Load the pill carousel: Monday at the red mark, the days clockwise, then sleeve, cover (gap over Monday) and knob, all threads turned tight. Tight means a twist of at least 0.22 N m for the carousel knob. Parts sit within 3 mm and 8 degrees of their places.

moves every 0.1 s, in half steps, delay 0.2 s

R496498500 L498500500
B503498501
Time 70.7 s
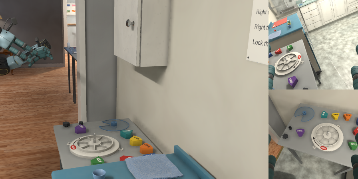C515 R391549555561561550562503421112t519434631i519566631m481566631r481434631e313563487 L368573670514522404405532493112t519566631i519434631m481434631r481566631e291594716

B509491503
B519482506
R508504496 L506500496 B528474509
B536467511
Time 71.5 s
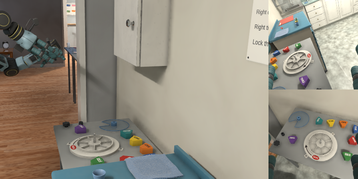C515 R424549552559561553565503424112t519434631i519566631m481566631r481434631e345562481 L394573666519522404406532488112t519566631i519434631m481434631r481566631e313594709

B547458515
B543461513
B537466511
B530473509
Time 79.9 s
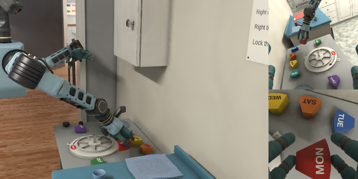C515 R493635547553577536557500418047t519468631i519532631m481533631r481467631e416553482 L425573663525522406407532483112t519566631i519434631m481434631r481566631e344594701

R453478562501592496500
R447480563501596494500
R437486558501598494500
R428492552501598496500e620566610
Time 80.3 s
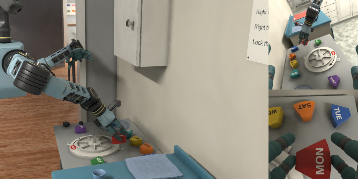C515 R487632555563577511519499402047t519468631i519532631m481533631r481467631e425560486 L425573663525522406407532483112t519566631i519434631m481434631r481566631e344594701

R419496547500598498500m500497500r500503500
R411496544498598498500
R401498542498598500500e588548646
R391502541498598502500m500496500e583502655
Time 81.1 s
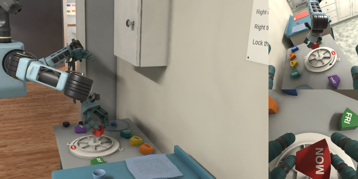C515 R457632569541576450421501438047t519468631i519532631m481532631r481468631e454569526 L425573663525522406407532483112t519566631i519434631m481434631r481566631e344594701

R434554511498546502500e509494576
R463550505e505494549
R482534499500512502500m500496499r500504499e502494529
Re502492514
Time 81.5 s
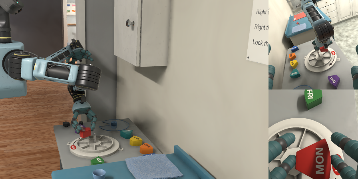C515 R445639572525575438407501464047t519468631i519532631m481532631r481468631e456568540 L425573664525522406407532483112t519566631i519434631m481434631r481566631e344594701

hold
hold
hold
hold
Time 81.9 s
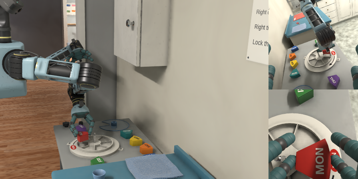C515 R444641572523575438406500466047t519468631i519532631m481532631r481468631e457567542 L425573663525522406407532483112t519566631i519434631m481434631r481566631e344594701

hold
Rm500495499
R498500498r500505499
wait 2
R500500498
R501506496m500495500
R501520494r500505500
R501532494500500502500
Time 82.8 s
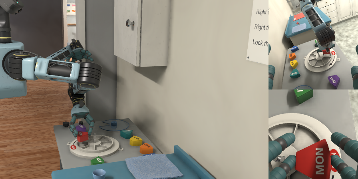C515 R444641571523575438406500466047t519468631i519532631m481532631r481468631e457567541 L425573663525522406407532483112t519566631i519434631m481434631r481566631e344594701

R501536496
R501534496
R500530498502500500500
R498526498
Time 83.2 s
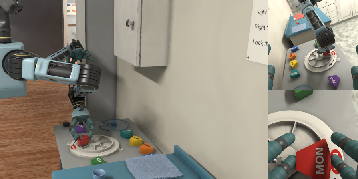C515 R445646571522575438406499466047t519468631i519532631m481532631r481468631e456569542 L425573663525522406407532483112t519566631i519434631m481434631r481566631e344594701

hold
hold
hold
Rm500495499
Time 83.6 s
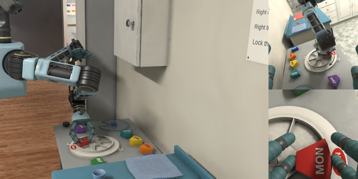C515 R445650571522575438406500466047t519468631i519532631m481532631r481468631e456571542 L425573663525522406407532483112t519566631i519434631m481434631r481566631e344594701

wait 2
Rt500495500i500506500m500501499r500500499
Rm500502500r500499499
Rm500502500r500498499
Ri500502500m500502500r500497500
Rm500503500r500497500
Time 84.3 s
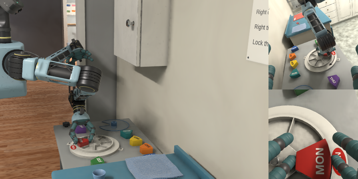C515 R445650571522576438406500466056t519464631i519536631m481534631r481467631e456571542 L425573663525522406407532483112t519566631i519434631m481434631r481566631e344594701

hold
Rr500498500
hold
R500496500m500501500
R500474500
R505448497500498500500
R526424490500490500500
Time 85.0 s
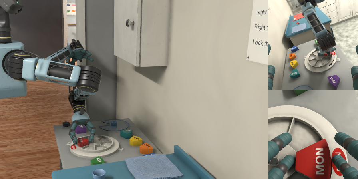C515 R445649571522576438406500466057t519463631i519537631m481537631r481463631e456570542 L425573663525522406407532483112t519566631i519434631m481434631r481566631e344594701

R556414478502478500500
R596432465506456503500
R628456454507436505500r500496501
R643480448509418507500
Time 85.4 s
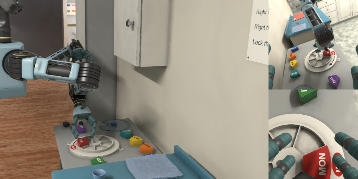C515 R450639569526576441409500460058t519463631i519537631m481537631r481465630e456563534 L425573664525522406407532483112t519566631i519434631m481434631r481566631e344594701

R645490446509408507500r500499500
R643494448509402507500
R639494449507398507500e412518354 Le502498500
R639496449507398509500
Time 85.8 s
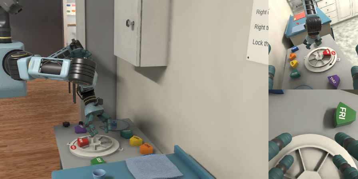C515 R472635562542581459432499426058t519463631i519537631m481537631r481462631e449558512 L425573663525522406407532483112t519566631i519434631m481434631r481566631e344594701

R639496445505398511500
R645496444503398510500
R650498443503398510500
R651510445503404508500
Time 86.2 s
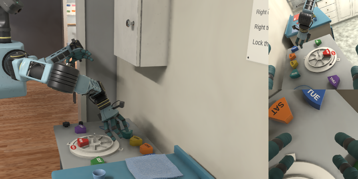C515 R496636555550586492486498401058t519463631i519537631m481537631r481462631e436561495 L425573663525522406407532483112t519566631i519434631m481434631r481566631e344594701

R649522446503412507500
R626534455502432502500
R596536467502452498500
R557528480501472496500
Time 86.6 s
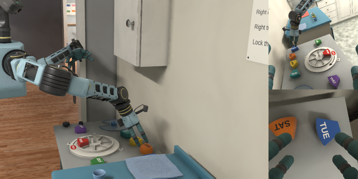C515 R516638548542590513529500404058t519463631i519537631m481537631r481462631e438561496 L425573663525522406407532483112t519566631i519434631m481434631r481566631e344594701

hold
hold
R502500500
R500498502500500500500
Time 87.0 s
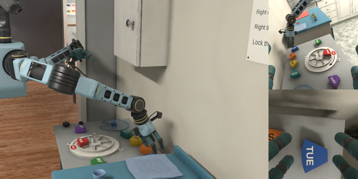C515 R525643545541589520545500410058t519463631i519537631m481537631r481462631e441562500 L425573663525522406407532483112t519566631i519434631m481434631r481566631e344594701

hold
hold
R498498500
hold
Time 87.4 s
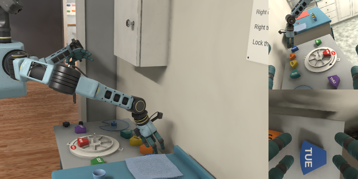C515 R526643545540589520545500411058t519463631i519537631m481537631r481462631e442562501 L425573663525522406407531483112t519566631i519434631m481434631r481566631e344594701

R496502499t500497500i500503500m500503500r500497500
R494522499
R492544497r500498500
R492556497
R494554499
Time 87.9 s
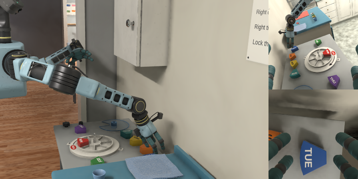C515 R525646545540589520545500410063t519460631i519539631m481539631r481460631e442563501 L425573663525522406407532483112t519566631i519434631m481434631r481566631e344594701

R494538499
hold
hold
hold
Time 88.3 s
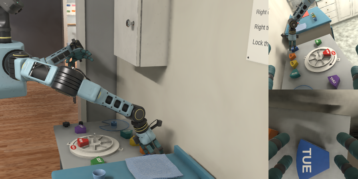C515 R525652545540589520545500411063t519460631i519540631m481540631r481460631e443565503 L425573663525522406407532483112t519566631i519434631m481434631r481566631e344594701

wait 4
R498496502
hold
hold
R496496501t500505500i500495500m500495500r500505500
hold
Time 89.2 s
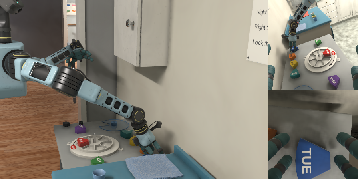C515 R525653545540589520545500411063t519460631i519540631m481540631r481460631e444565504 L425573663525522406407532483112t519566631i519434631m481434631r481566631e344594701

Rt500505500i500495500m500495500r500505500
Rt500504500i500495500m500495500r500505500
Rt500506499i500491499m500491499r500509499
R498494500t500502500i500497500m500498500r500503500
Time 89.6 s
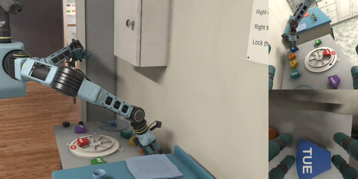C515 R525653545540589520545500411050t519467631i519534631m481533631r481466631e443564503 L425573663525522406407532483112t519566631i519434631m481434631r481566631e344594701

R498470500t500505499i500492499m500491499r500509499
R493440503t500499500i500502500m500499500r500501500
R477404519500494500500
R458384538500488500500
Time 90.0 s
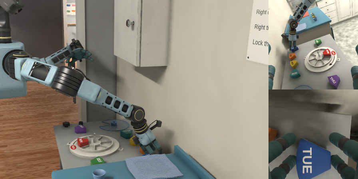C515 R525648545540589520545500411043t519470630i519529631m481533631r481467631e442564502 L426573663525522406407531483112t519566631i519434631m481434631r481566631e344594701

R443394577500480498500m500499500r500501500e480478473
R440418613500474498500e500480498
R447450646500468500500m500498500e529478534 Le500496500
R457474664500466500500r500502500e548478561
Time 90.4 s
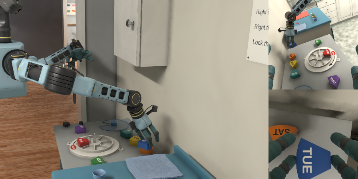C515 R517633557539589524553500416047t519468631i519532631m481533631r481467631e438560497 L425572663525522406407532483112t519566631i519434631m481434631r481566631e344593701

R456488669500464502500
R444492664500462500500
R413494643500462500500r500503500
R382496617500464500500m500497500
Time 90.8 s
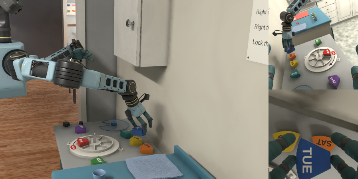C515 R510631583533589531569499427047t519468631i519532631m481533631r481467631e446557507 L426573663525522406407531483112t519566631i519434631m481434631r481566631e344594701

R354498578502470500500
R336498543502474500500
R327500512502480500500r500503500
R323502493500484500500m500497500
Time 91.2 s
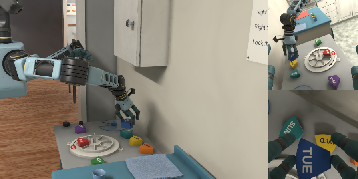C515 R492631595529589535579499438047t519468631i519532631m481533631r481467631e447557509 L425573663525522406407532483112t519566631i519434631m481434631r481566631e344594701

R322508477500486502500
R327514469500488502500
R341528465
R367542469502494502500r500504500
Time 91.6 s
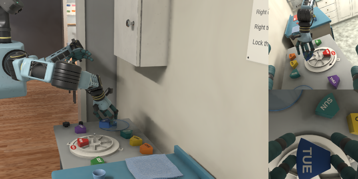C515 R465632593526589537583499445047t519468631i519532631m481533631r481467631e441560500 L425573663525522406407532483112t519566631i519434631m481434631r481566631e344594701

R406548477502496502500
R445546486m500496500
R475534492
Rr500504499
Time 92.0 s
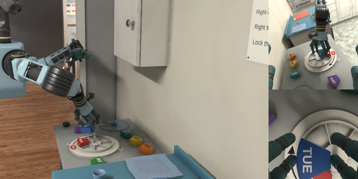C515 R447639589524589539585500447047t519468631i519532631m481533632r481468632e437563496 L425573663525522406407532483112t519566631i519434631m481434631r481566631e344594701

Rm500496499
hold
hold
R498498500
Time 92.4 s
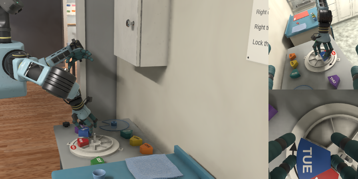C515 R447641589524589539585500447047t519468631i519532631m481532631r481468631e438564496 L425573663525522406407532483112t519566631i519434631m481434631r481566631e344594701

R498502500
R498514498
R497530495500498500500m500495499r500504499
R497536495
R496536497
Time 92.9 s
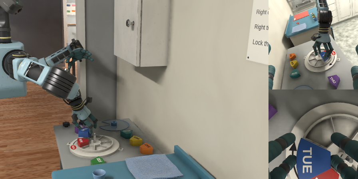C515 R447644589524589539585500448047t519468631i519532631m481532631r481468631e438564497 L425573663525522406407532483112t519566631i519434631m481434631r481566631e344594701

R498532498
R496528499e507514511
hold
Rr500505499
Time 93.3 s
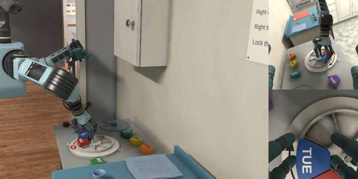C515 R447649588523589539586500448047t519468631i519532631m481532631r481467631e439566498 L425573663525522406407532483112t519566631i519434631m481434631r481566631e344594701

hold
R498500500
hold
Rr500505500
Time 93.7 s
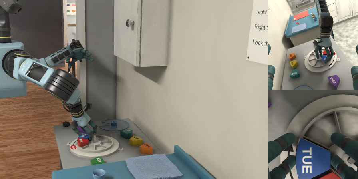C515 R446650588523589539586500448047t519468631i519532631m481532631r481468631e439567499 L425573663525522406407532483112t519566631i519434631m481434631r481566631e344594701

hold
hold
R498500498
hold
R500500498
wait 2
Rr500506500
Rt500494501i500506501m500502500r500500499
Rm500503500r500499499
Rt500496500m500503500r500498499
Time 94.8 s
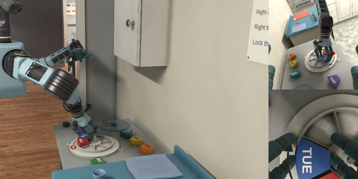C515 R447650588523589539586500448050t519467631i519533631m481533631r481468631e439567499 L425573663525522406407532483112t519566631i519434631m481434631r481566631e344594701

Ri500502500m500503500r500498500
Rr500497501
Rm500502500
Rr500498500
hold
Rr500499500
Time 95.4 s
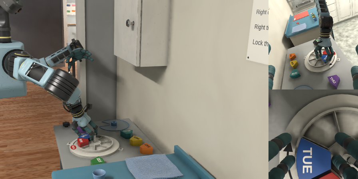C515 R447650588523589539586500448058t519463631i519537631m481537631r481463631e439567499 L425573663525522406407532483112t519566631i519434631m481434631r481566631e344594701

R498490500
R498466500
R509442505
R542426518500502498500
R578428533500508498500
R616444551500518498500
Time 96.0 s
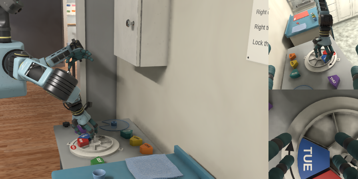C515 R448645589523589539585500448058t519463631i519537631m481536631r481463631e438565497 L425573663525522406407532483112t519566631i519434631m481434631r481566631e344594701

R639462560502528498500
R652474566505536497500e561484583
R656482565505546495500e557490593
R659488561507558493500e555492599
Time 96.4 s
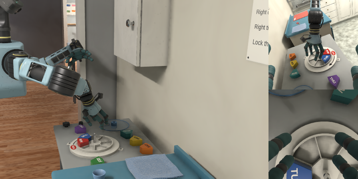C515 R465637596528589536580500440058t519463631i519537631m481537631r481463631e445563505 L425573663525522406407532483112t519566631i519434631m481434631r481566631e344594701

R651492550507572491500
R633496533508584487500
R605498513506594485500
R570498490504598484500
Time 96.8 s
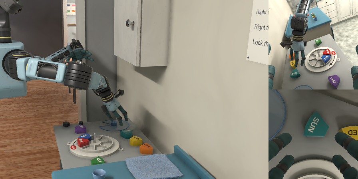C515 R492635605542587526553500415058t519463631i519537631m481537631r481463631e453562520 L425573663525522406407532483112t519566631i519434631m481434631r481566631e344594701

R539498469502600484500
R513498453503602482500
R498500443501602482500
R491502436496602483500e507512549
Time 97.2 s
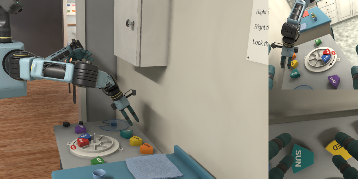C515 R502635603554584505511499401058t519463631i519537631m481537631r481463631e455565530 L425573663525522406407532483112t519566631i519434631m481434631r481566631e344594701

R495508437494602485500
R508516441492600485500
R521528450492592487500
R533538466493574491500
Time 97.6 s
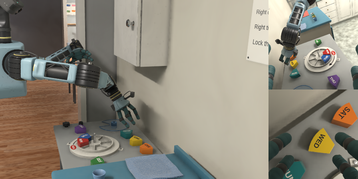C515 R501635593555579474458500409058t519463631i519537631m481537631r481463631e456567538 L425573663525522406407532483112t519566631i519434631m481434631r481566631e344594701

R533538478495554493500
R522528489
hold
R503506496
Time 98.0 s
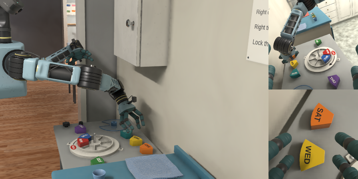C515 R507641588543576451425499433058t519463631i519537631m481537631r481463631e456572548 L425573664525522406407532483112t519566631i519434631m481434631r481566631e344594701

hold
hold
R498500498
R498508498t500497500i500503500m500503500r500497500
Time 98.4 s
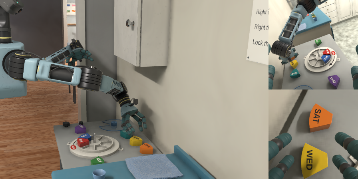C515 R507642587543575450424500435058t519463631i519537631m481537631r481463631e456573549 L425573663525522406407532483112t519566631i519434631m481434631r481566631e344594701

R497528495500502500500
R497548493500504500500
R497556493
R499550496
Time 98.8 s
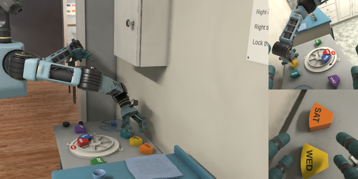C515 R507647587542575449423500436063t519460631i519540631m481539631r481460631e455574550 L425573663525522406407532483112t519566631i519434631m481434631r481566631e344594701

R496532497
R498516498
hold
hold
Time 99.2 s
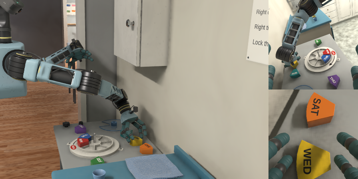C515 R507652587542575449423500436064t519460631i519540631m481539631r481460631e454577552 L425573663525522406407532483112t519566631i519434631m481434631r481566631e344594701

hold
Rt500504500i500497500m500496500r500503500
Rt500505500i500496500m500495500r500505500
Rt500505500i500496500m500495500
Rt500505500i500495500m500495500r500505500
